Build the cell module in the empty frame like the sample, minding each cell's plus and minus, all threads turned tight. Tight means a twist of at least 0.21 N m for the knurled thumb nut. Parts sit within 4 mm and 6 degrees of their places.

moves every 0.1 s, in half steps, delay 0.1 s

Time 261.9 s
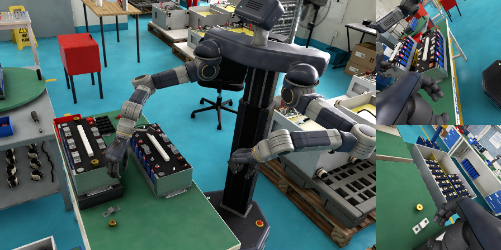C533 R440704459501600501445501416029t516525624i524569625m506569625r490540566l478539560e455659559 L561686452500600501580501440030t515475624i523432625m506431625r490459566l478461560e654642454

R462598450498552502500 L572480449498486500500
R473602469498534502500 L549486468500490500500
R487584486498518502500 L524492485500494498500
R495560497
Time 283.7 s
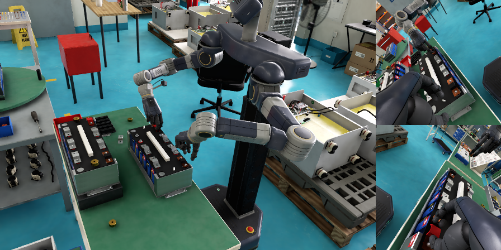C533 R468707559504600501547499412024t515529623i524568625m506569626r490540560l478540554e478668650 L508683475500600500546500411030t515475624i523432625m506431625r490459566l478461560e592641443

R499490504t501490501r500500502
R495474505t501490502r500500502
R477464509500504500500t500493501r500500502
R450464514500510500500t500502500r500500502
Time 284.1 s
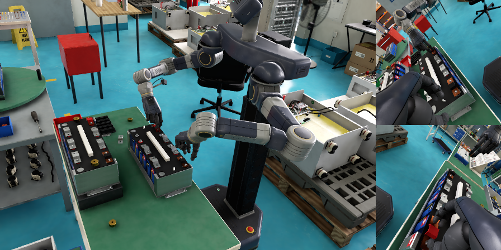C533 R467703559504600501546499411034t516520625i524569625m506569626r490541563l479539559e477666650 L508683475500600500546500411030t515475624i523432625m506431625r490459566l478461560e592641443

R426474519500516502500t500505500r500500502e488476502
R415492523498518502500t500505500r500500502e493482504
R409504524498518502500e491490496
R409510524500518502500e488492490
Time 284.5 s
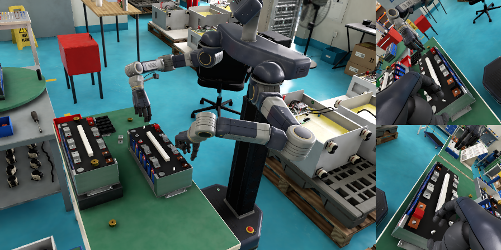C533 R450700563503600500535499406030t516524625i524569625m506569626r490540565l479539559e475663650 L508683475500600500546500411030t515475624i523432625m506431625r490459566l478461560e592641443

R409514522501520504500e487492486
R411522522499520504500e489496484
R421536522499516504500
R434556519500514502500
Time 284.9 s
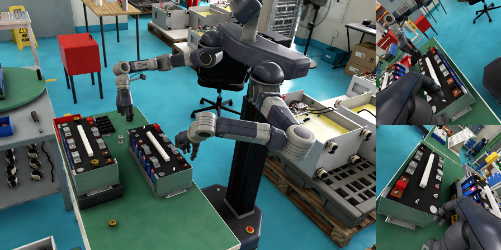C533 R431703568502600500523500403029t516524625i524569625m506569626r490540566l479539559e473661648 L508683475500600500546500411030t515475624i523432625m506431625r490459566l478461560e592641443

R453574511500510502500
R475586507e504530479
R493580504500502502500e505528483
R500562500e505524485
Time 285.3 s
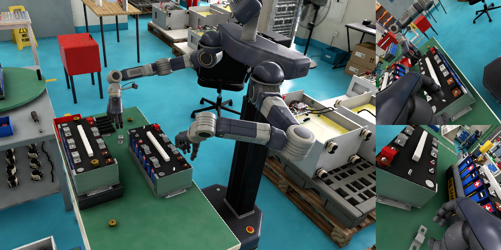C533 R420721571501600500515500401029t516524625i524569625m506569626r490540566l479539559e473668642 L508683475500600500546500411030t515475624i523432625m506431625r490459566l478461560e592641443

R502538502e504516491
R502516502e501506496
hold
hold
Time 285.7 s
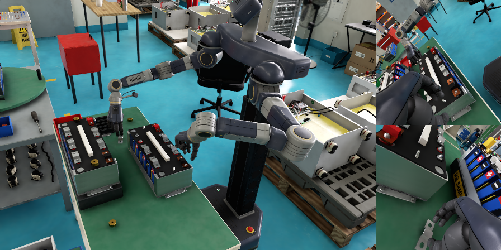C533 R420728570501600500515500401029t516524625i524569625m506569626r490540566l479539559e473670641 L508683475500600500546500411030t515475624i523432625m506431625r490459566l478461560e592641443

hold
hold
R502516500
R502536500
R502540500500500502500
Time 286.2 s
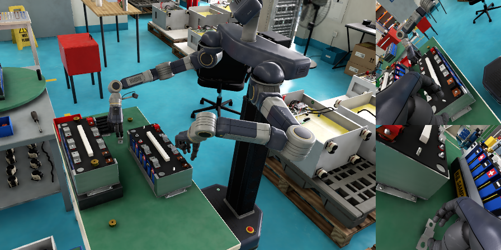C533 R420731570500600500515500401029t516524625i524569625m506569626r490540566l479539559e473671641 L508683475500600500546500411030t515475624i523432625m506431625r490459566l478461560e592641443

R502530500
R504516499
R502504502
hold
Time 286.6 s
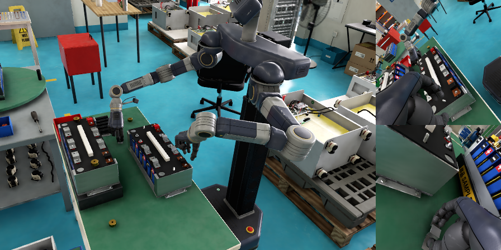C533 R420737570500600500515500401029t516524625i524569625m506569625r490540566l479539559e474674639 L508683475500600500546500411030t515475624i523432625m506431625r490459566l478461560e592641443

hold
Rt499505500i500496500m500496500
Rt499506500m500495500
Rt500506500i500496500m500495500
Rt500506500i500495500m500495500
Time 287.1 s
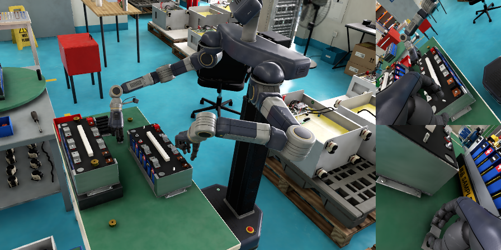C533 R420737570500600500515500401020t515529625i524565625m506564625r490540566l479539559e475674639 L508683475500600500546500411030t515475624i523432625m506431625r490459566l478461560e592641443

Rt500506500m500495500
Rt500503500i500495500m500494500
Rt500504499i500499500m500498499
Rt501508497i499498499m500497498r500500499l500501499
Rt501514495i499497498m500496497r500500497l500500498
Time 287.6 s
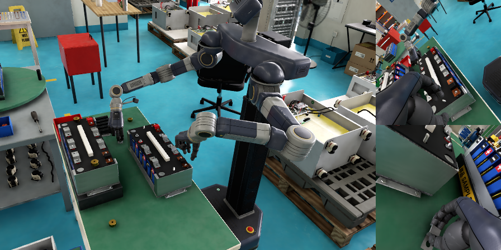C533 R420737570500600500515500401016t515531625i524562626m506561626r490540566l479539559e474674639 L508683475500600500546500411030t515475624i523432625m506431625r490459566l478461560e592641443

Ri499495498m500495497l501500497
R502496500i499494498m500494497r500500497l501500497
R502478500r500500497
R500458502l500500498
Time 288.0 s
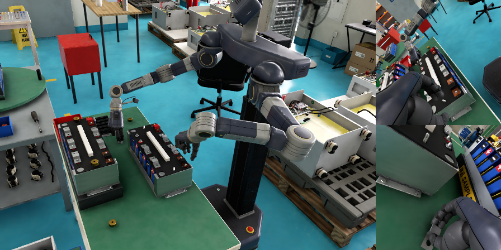C533 R420736570500600500515500401014t515533624i523563625m506562625r490540562l479539556e474673639 L508683475500600500546500411030t515475624i523432625m506431625r490459566l478461560e592641443

R500448502r500500497l500500498e494478513
R504450501e492476512
R502470502r500501497l500501498
R502490500
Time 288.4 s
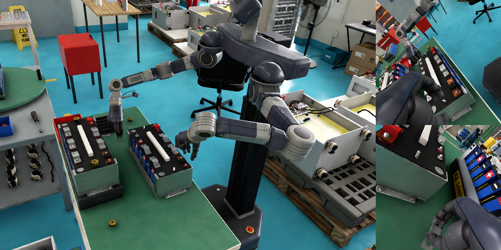C533 R420727570499600500515500401014t515533624i523563625m506562625r490540559l479539554e473670642 L508683475500600500546500411030t515475624i523432625m506431625r490459566l478461560e592641443

hold
Rt500511497r499501498l500501499
R502494502
R502474502
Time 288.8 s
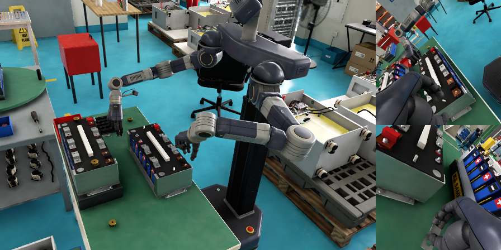C533 R420726570500600500515500401014t515533624i523562625m506562625r490542557l479541552e473669642 L508683475500600500546500411030t515475624i523432625m506431625r490459566l478461560e592641443

R502450502r500501499l500501499
R505426495
R514410487500496500500e484460509
R528414468500490500500e480460500
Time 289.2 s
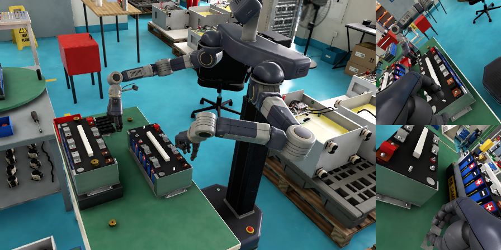C533 R420713569499600500515500401014t515533624i523562625m506562625r490542556l478542551e471663644 L508683475500600500546500411030t515475624i523432625m506431625r490459566l478461560e592641443

R545430450500484498500e479470486
R556456434500480498500e480484473
R565478426500478500500e480494463
R566488424500476500500e479498457
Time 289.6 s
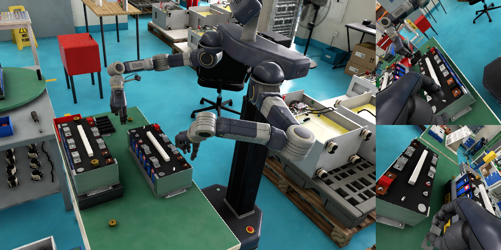C533 R431700557500600500528500404014t515533624i523562625m506562625r490543556l478542551e467659640 L508683475500600500546500411030t515475624i523432625m506431625r490459566l478461560e592641443

R566494424500474498500e478496451
R565500428500476498500
R559506435500480500500
R540516455498486500500
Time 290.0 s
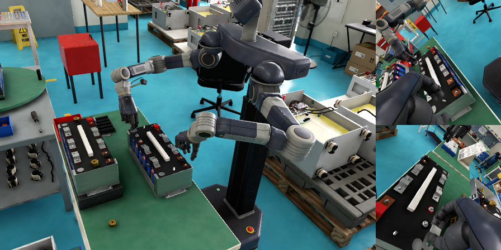C533 R445699540500600501545500411014t515533624i523562625m506562625r490543556l478542551e463659629 L508683475500600500546500411030t515475624i523432625m506431625r490459566l478461560e592641443

R522522475498492500500
R511516492
hold
hold
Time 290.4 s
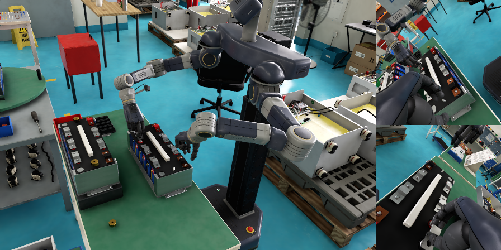C533 R449703535500600500550500413014t515533624i523562625m506562625r490543556l478542551e463661626 L508683475500600500546500411030t515475624i523432625m506431625r490459566l478461560e592641443

hold
R500508500500500498500
R500516500
R502518502
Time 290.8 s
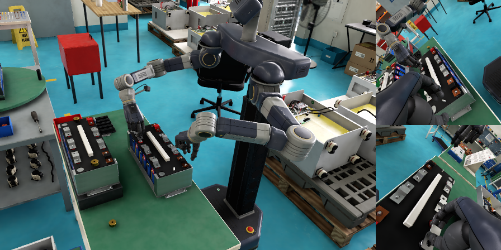C533 R449704535501600500550500413014t515533624i523562625m506562625r490543556l478542551e463662626 L508683475500600500546500411030t515475624i523432625m506431625r490459566l478461560e592641443

R502518502e500500498
R500510502500500500500e500498498
hold
hold
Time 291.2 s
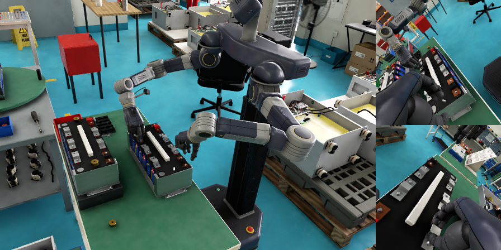C533 R449707535501600500550500413014t515533624i523562625m506562625r490543556l478542551e464662626 L508683475500600500546500411030t515475624i523432625m506431625r490459566l478461560e593641443

hold
Rt501506498i500497499m500497499 Lt500505500i500494500m500495500
Rt499500500i500499500m500499500
Rt500498500i500502500m500502500 Lt500505500
Rt500497500i500503500m500503500 Lm500498500
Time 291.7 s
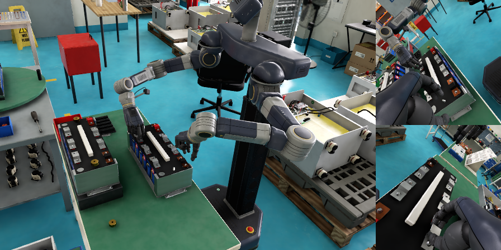C533 R449707535501600500550500413015t515532624i524563625m507562626r490543556l478542551e464662626 L508683475500600500546500411038t515479624i523427625m506427625r490459566l478461560e592641443

Rt500496500i500504500m500504500
Rt500492500i500505500m500505500r500499502l500499501
Rt500491500i500503500r500497503l501497503
Rt500491501r500498506l500499504
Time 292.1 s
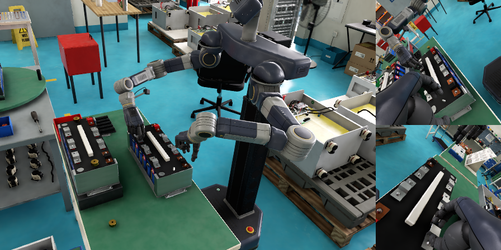C533 R449707535501600500550500413023t515529624i523568625m507567625r490542557l478541551e464662626 L508683475500600500546500411041t515481624i523426625m506426625r490459566l478461560e592641443

Rt500492501r500499504l500499503
Rt500492501r500500503l500500502
R501494504t500492501r500500502l500500503 L491504498500492500500
R501484504t499492501r500500502 L473514487500480500500
